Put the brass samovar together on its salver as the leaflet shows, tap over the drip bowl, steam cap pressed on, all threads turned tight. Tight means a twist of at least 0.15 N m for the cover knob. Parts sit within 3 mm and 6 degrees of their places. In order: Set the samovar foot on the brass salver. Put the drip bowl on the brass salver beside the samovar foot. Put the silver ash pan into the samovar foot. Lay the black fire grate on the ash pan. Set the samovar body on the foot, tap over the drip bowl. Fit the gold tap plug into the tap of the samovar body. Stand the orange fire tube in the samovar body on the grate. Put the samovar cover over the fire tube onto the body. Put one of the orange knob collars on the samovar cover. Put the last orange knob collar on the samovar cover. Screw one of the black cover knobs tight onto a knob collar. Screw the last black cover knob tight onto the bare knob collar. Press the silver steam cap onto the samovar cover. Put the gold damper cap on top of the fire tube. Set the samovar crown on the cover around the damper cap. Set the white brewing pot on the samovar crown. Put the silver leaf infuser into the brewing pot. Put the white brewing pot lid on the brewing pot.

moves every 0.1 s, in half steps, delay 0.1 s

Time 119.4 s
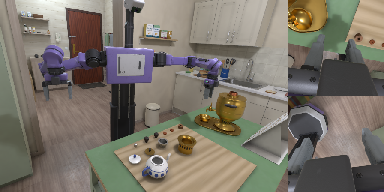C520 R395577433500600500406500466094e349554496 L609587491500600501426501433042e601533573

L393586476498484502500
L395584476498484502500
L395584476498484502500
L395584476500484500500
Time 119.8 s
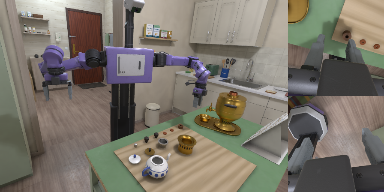C520 R395577433500600500406500466094e349554496 L592601487500600500433501426042e603533567

L395586476500484500500e513512429
L393586476498484500500e510518418
L393586476498484502500e506526414
L395582476498486502500e501528406
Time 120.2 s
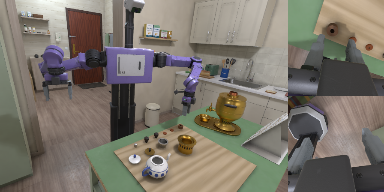C520 R395577433500600500406500466094e349554496 L574616483501600501440501420042e605535553

L409578479498488502500e496532414
L429574485498492502500
L455564491
L476554494
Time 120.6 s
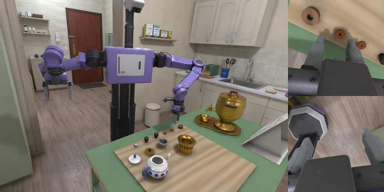C520 R395577433500600500406500466094e349554496 L559629479501600500446501416042e604540540

L490538499
L496526500
L498514500
hold
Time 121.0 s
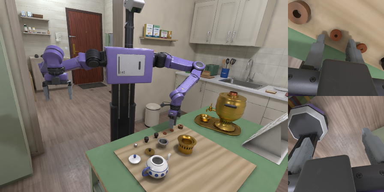C520 R395577433500600500406500466094e349554496 L557635479500600500446500416042e604542537

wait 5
L502500500
hold
hold
hold
L500510500
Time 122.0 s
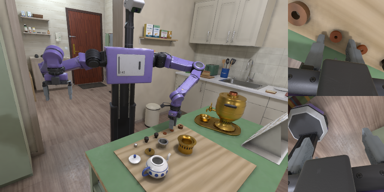C520 R395577433500600500406500466094e349554496 L558636479500600500446500416042e604542537

L500520500
L500530500
L500532500
L502528500
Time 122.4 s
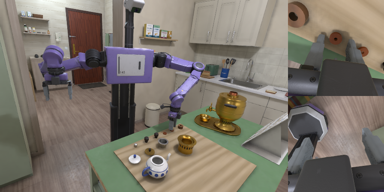C520 R395577433500600500406500466094e349554496 L558639479500600500446500416042e603544536

L500520500
hold
L500504500500498500500
L500500500
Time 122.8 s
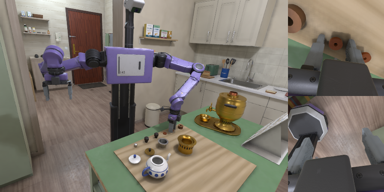C520 R395577433500600500406500466094e349554496 L558643479500600500446500416042e603545535

L500500500500500500468
hold
hold
hold
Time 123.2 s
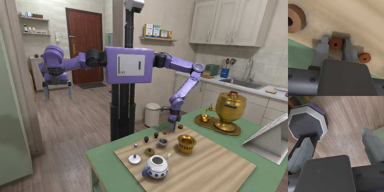C520 R395577433500600500406500466094e349554496 L558643479500600500446500416023e603545535

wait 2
L500496500
L500482500
L504462500500498500500e505490518
L520434497500494500500
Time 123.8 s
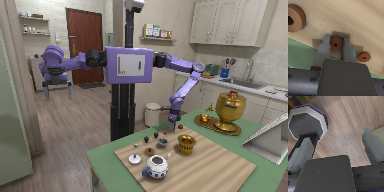C520 R395577433500600500406500466094e349554496 L558640478500600500446500416023e603544536

L540414497500490500500
L569406493500478500500
L591408493502468500500
L605412492502460500500
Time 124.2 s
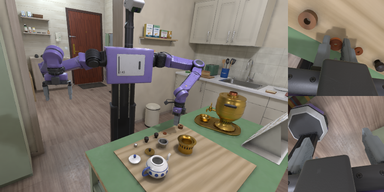C520 R395577433500600500406500466094e349554496 L567625478500600499456499410023e605537545

L611412492502458500500
L613412496502458500500
L612412500500458498500
L612412502500458498500
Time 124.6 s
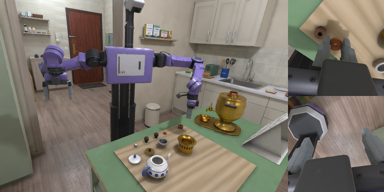C520 R395577433500600500406500466094e349554496 L586610476500600500479500402023e605533555

L612412506500458498500
L612412508502458500500
L612412510502458500500
L611412512502458500500
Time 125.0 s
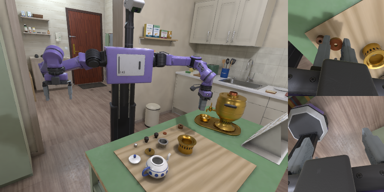C520 R395577433500600500406500466094e349554496 L605595478500600500504500400023e605531561

L611412516500458500500
L611412520500456498500
L609412522500456498500
L609412524500458498500
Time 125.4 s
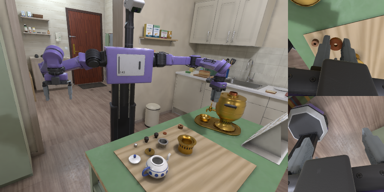C520 R395577433500600500406500466094e349554496 L624580480500600500529500404023e604529562

L606414528500458500500
L604420530500460500500
L600430531502462498500e504488474
L592466531502468498500e504496474
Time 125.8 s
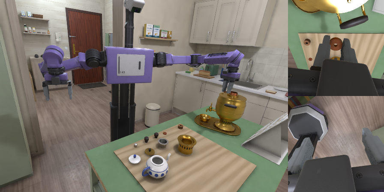C520 R395577433500600500406500466094e349554496 L642566485499600499551500414023e605527559

L578504528502474498500
L557536520500484498500
L535544511500492498500
L518540505
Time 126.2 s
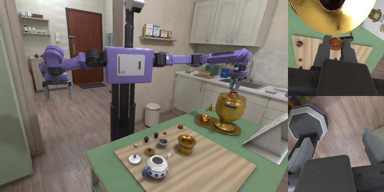C520 R395577433500600500406500466094e349554496 L653569489499600500561500421023e605527556

L506528502
hold
L500506500
hold
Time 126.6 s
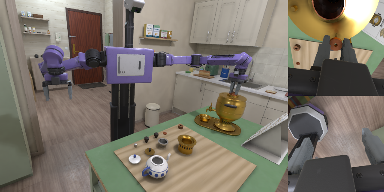C520 R395577433500600500406500466094e349554496 L654572489500600500561500421023e605528557

hold
hold
L500514500
L500526500
L500538500
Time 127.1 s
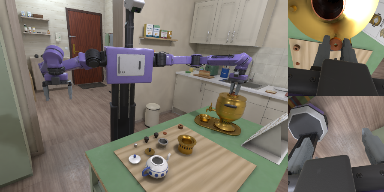C520 R395577433500600500406500466094e349554496 L654574489500600500561500421023e605528556

L500540500
L500534500
L500524500498500500500
L500512500
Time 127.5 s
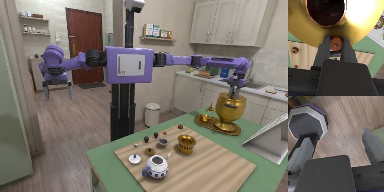C520 R395577433500600500406500466094e349554496 L654580489500600500561500421023e605529557

hold
hold
hold
L500500500500500500511
hold
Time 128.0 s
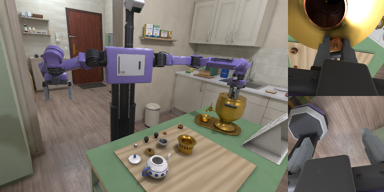C520 R395577433500600500406500466094e349554496 L654581489500600499561500421031e605529557

hold
hold
L500490502
L500474502
L494448500
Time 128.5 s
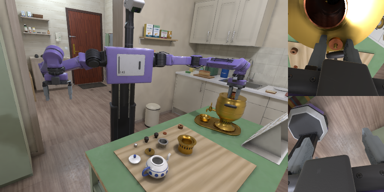C520 R395577433500600500406500466094e349554496 L654579489500600499561500421034e605529557

L484420495500502500500
L463416491500508500500
L437438487502518500500
L413484484502528500500
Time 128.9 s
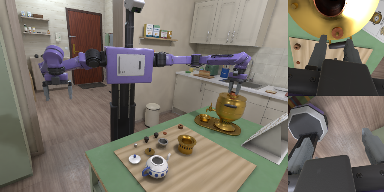C520 R395577433500600500406500466094e349554496 L651568488500600499559499419034e605527558

L397528479502536500500
L387560478500540502508
L383576476500544502500
L381580477500546502500
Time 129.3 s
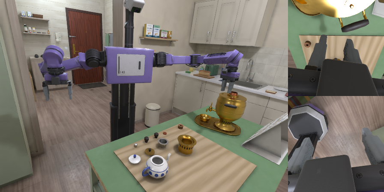C520 R395577433500600500406500466094e349554496 L634572485501600500542499409042e604529564

L379580475500546502500
L379578477500546502500
L379580477500546502500
L379578475500546502500
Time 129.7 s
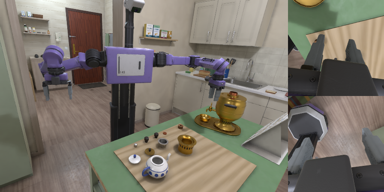C520 R395577433500600500406500466094e349554496 L614585481501600500516500401042e604531564

L379580475500546502500
L379578475500546502500
Re500500500 L379578477500546500500e508512450
L381578477500546500500
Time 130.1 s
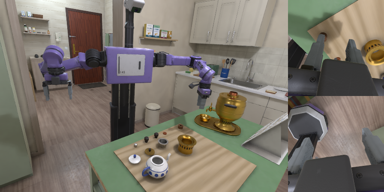C520 R395577433500600500406500466094e349554496 L593599477500600500489500401042e605531558

L381578477500546502500
L381578475498544502500
L381578475498544502500
L381578477500544500500
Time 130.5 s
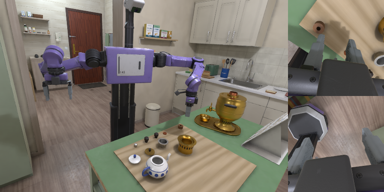C520 R395577433500600500406500466094e349554496 L573612473500600500463501407042e605534545

L381576477500546500500e483538401
L387574478500542502500
L399570481498536502500
L421562484498526502500
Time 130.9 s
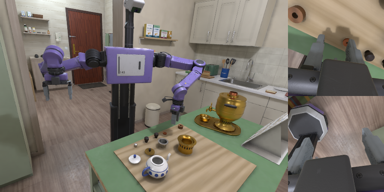C520 R395577433500600500406500466094e349554496 L554625470500600501440501420042e602540528

L445554490498518500500
L468544494
L484534497
L494520498
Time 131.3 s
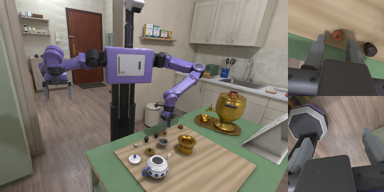C520 R395577433500600500406500466094e349554496 L544634468501600501433501426042e598544521

hold
hold
hold
L500510502
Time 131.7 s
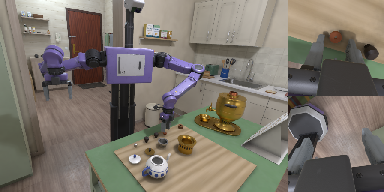C520 R395577433500600500406500466094e349554496 L544636468500600500433500426042e598545520

L500522502
L500532502e496518500
L500532500e496518500
L500526500e496516500
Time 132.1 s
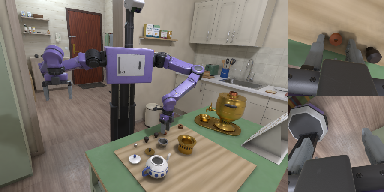C520 R395577433500600500406500466094e349554496 L544640468500600500433500426042e597547520

L500518500
hold
hold
hold
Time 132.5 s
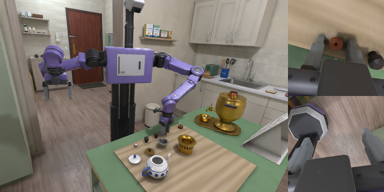C520 R395577433500600500406500466094e349554496 L544643468500600500433500426042e597549520

L500500500500500500468
hold
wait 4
L500496500
L500482500
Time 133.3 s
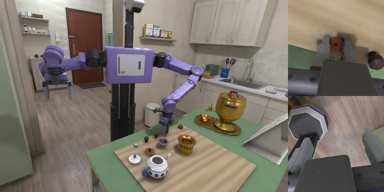C520 R395577433500600500406500466094e349554496 L544643468500600500433500426025e597549520

L502464500
L518438507500502500500
L537418515500504500500e527458548
L564412527500512500500e534454579
